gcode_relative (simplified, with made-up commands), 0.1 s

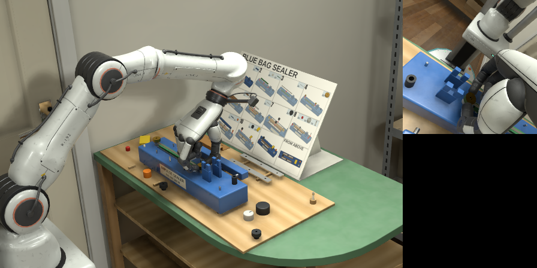R 583 -10 77, -2 0 -100, -100 0 2, 9, tips 26 45 154, 25 87 157, 9 63 100, -14 58 89, -30 57 80. Base. Camera -321 -1293 960, 52 73 -44, 80 -60 -5

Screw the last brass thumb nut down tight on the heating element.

G91 G1 X0.0 Y0.0 Z0.0 A0.0 B0.0 C0.0 S15.2
M100 (thumb) -2.4 -0.6 0.0
M100 (index) 1.7 0.5 0.1
